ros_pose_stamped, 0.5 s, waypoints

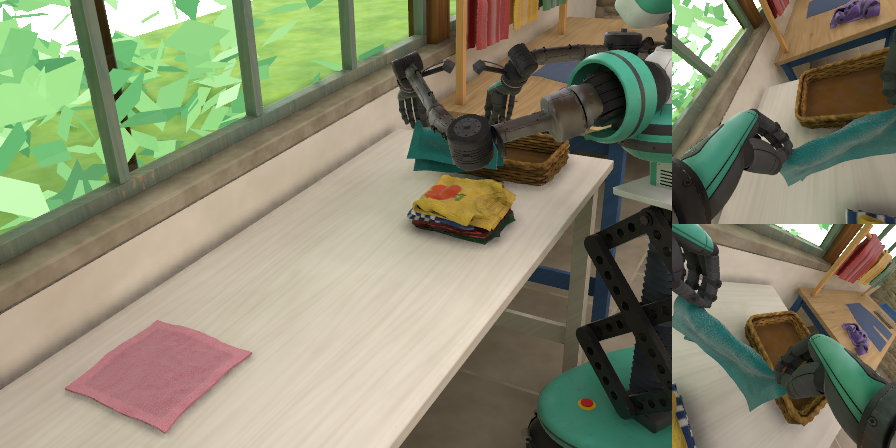R 441 201 190, 5 12 -99, 92 -39 0, 0, tips 17 45 122, 22 58 126, 4 55 125, -12 50 121, -28 53 110. L 549 348 189, -6 -13 -99, -86 51 -1, 0, tips 17 -48 120, 22 -55 125, 4 -56 125, -13 -52 122, -28 -54 109. Base. Camera -1084 1428 880, 80 -39 -45, -47 -88 -7
right_pose: {position: {x: 0.4407, y: 0.2006, z: 0.1896}, orientation: {x: -0.832, y: -0.551, z: -0.055, w: 0.037}}
right_gripper: {position: 0.0000}
right_thumb: {thumb_x: 0.0173, thumb_y: 0.0454, thumb_z: 0.1219}
right_index: {index_x: 0.0224, index_y: 0.0579, index_z: 0.1259}
right_middle: {middle_x: 0.0038, middle_y: 0.0554, middle_z: 0.1246}
right_ring: {ring_x: -0.0122, ring_y: 0.0504, ring_z: 0.1214}
right_little: {little_x: -0.0277, little_y: 0.0525, little_z: 0.1095}
left_pose: {position: {x: 0.5491, y: 0.3485, z: 0.1888}, orientation: {x: 0.493, y: -0.867, z: 0.039, w: 0.059}}
left_gripper: {position: 0.0000}
left_thumb: {thumb_x: 0.0175, thumb_y: -0.0480, thumb_z: 0.1203}
left_index: {index_x: 0.0216, index_y: -0.0552, index_z: 0.1246}
left_middle: {middle_x: 0.0041, middle_y: -0.0563, middle_z: 0.1247}
left_ring: {ring_x: -0.0126, ring_y: -0.0517, ring_z: 0.1218}
left_little: {little_x: -0.0281, little_y: -0.0543, little_z: 0.1090}
base: {forward: 0.0000, left: 0.0000, turn_left: 0.000}

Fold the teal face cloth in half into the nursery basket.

right_pose: {position: {x: 0.4215, y: 0.1691, z: 0.1756}, orientation: {x: -0.868, y: -0.491, z: -0.059, w: 0.031}}
right_thumb: {thumb_x: 0.0183, thumb_y: 0.0659, thumb_z: 0.1116}
right_index: {index_x: 0.0201, index_y: 0.0402, index_z: 0.1186}
right_middle: {middle_x: 0.0041, middle_y: 0.0490, middle_z: 0.1215}
right_ring: {ring_x: -0.0122, ring_y: 0.0503, ring_z: 0.1214}
left_pose: {position: {x: 0.5646, y: 0.2846, z: 0.1745}, orientation: {x: 0.396, y: -0.916, z: 0.030, w: 0.061}}
left_thumb: {thumb_x: 0.0186, thumb_y: -0.0645, thumb_z: 0.1116}
left_index: {index_x: 0.0201, index_y: -0.0419, index_z: 0.1189}
left_middle: {middle_x: 0.0046, middle_y: -0.0496, middle_z: 0.1216}
left_ring: {ring_x: -0.0126, ring_y: -0.0525, ring_z: 0.1218}
left_little: {little_x: -0.0275, little_y: -0.0538, little_z: 0.1091}
base: {forward: 0.0000, left: -0.0001, turn_left: 0.000}
